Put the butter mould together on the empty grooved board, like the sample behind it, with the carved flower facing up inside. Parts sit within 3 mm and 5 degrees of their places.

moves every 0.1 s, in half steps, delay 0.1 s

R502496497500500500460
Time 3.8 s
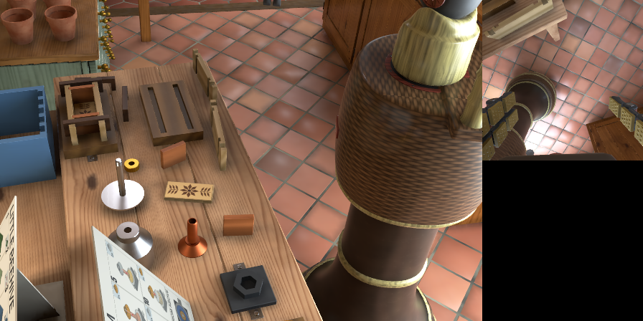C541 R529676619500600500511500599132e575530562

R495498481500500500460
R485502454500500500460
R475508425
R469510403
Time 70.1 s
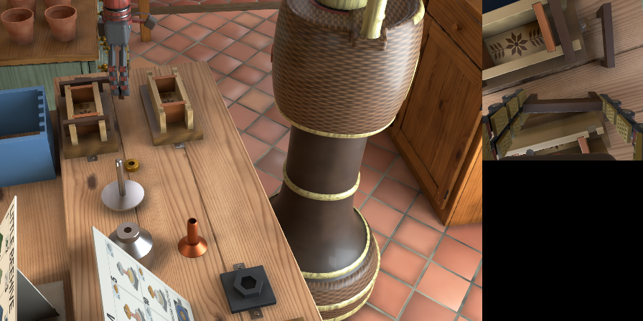C541 R433710564500600499506501600107e496556581

R508442507501540498500
R514440508500540500500
R517440510500540500500
R522444513500540500500
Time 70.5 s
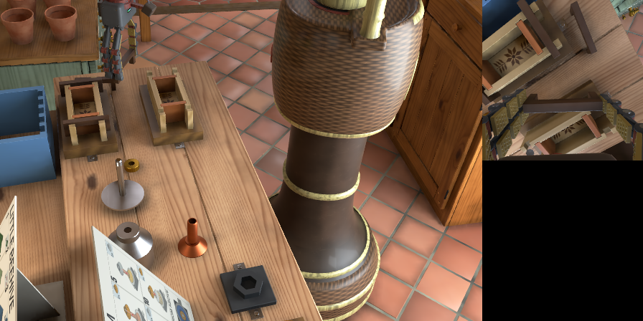C541 R435699566499600500534501594107e502548583

R527450518500540500500
R535460523500540500500
R542470527500540500500
R547486530501540498500
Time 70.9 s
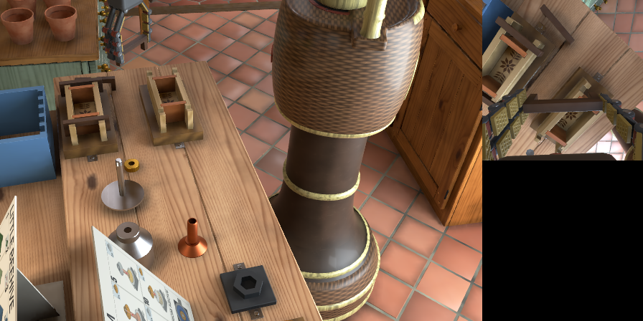C541 R441690570499600500559501581107e509541586

R546502532501538498500
R545516529501538498500
R542526527500540500500
R539534525500540500500
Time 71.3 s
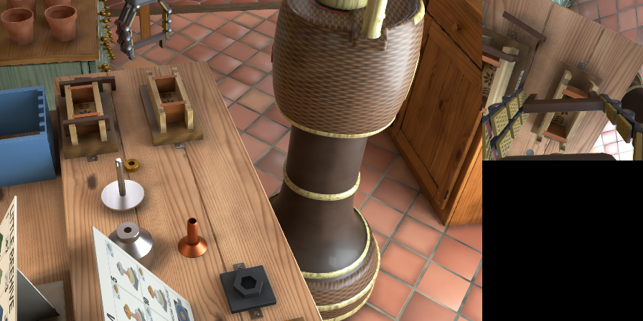C541 R449692575500600500577500564107e512539588

R533538522500540500500
R528544519500538500500
R521544515500536500500
R517540510500530500500
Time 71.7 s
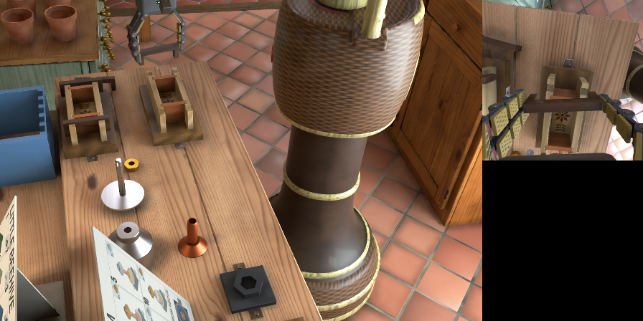C541 R455703579500600500593500537107e509543589

R509528505500522500500
R505514503500512500500
R503504502
hold
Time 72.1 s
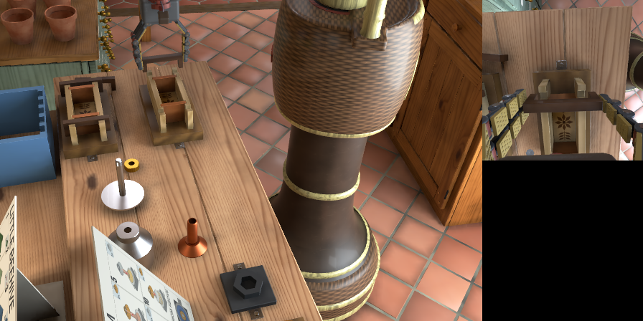C541 R456707579500600500596500527107e507546589

hold
R503506499499500502500
R501518498
R501524498
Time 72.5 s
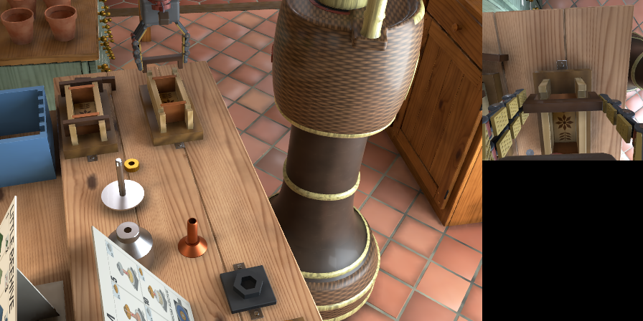C541 R456708579500600500596500527107e507546589

R500520500
R503520502
R503522502
R502520501
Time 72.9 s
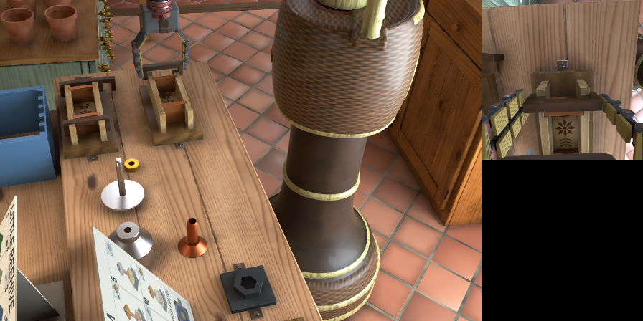C541 R456713579500600500596500527107e504549588

R502518501
R502516501
R503516502
hold
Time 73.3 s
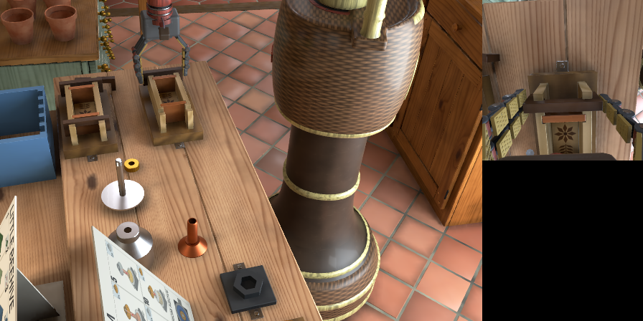C541 R456718579500600500596500527107e501553588

hold
hold
R502500501500500500519
hold
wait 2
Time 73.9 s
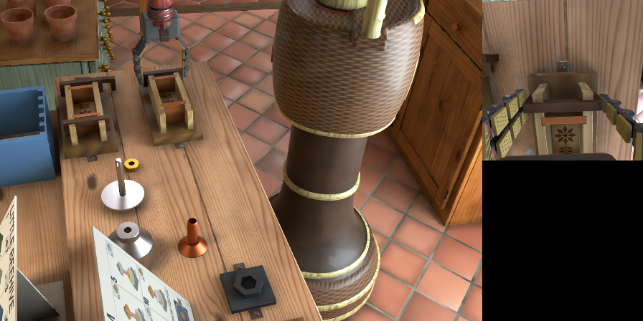C541 R456718579500600500596500527107e501554588

hold
hold
hold
hold
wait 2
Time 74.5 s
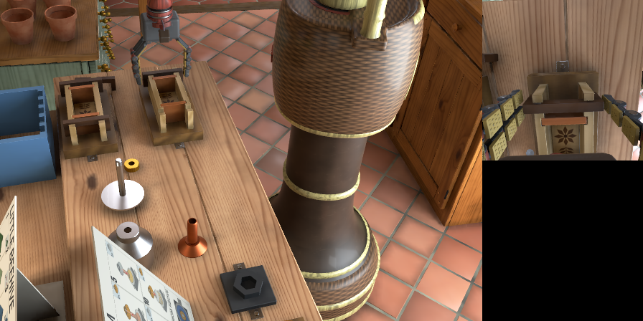C541 R456719579500600500596500527119e500554587

hold
R502496504
R502486504
R503466502
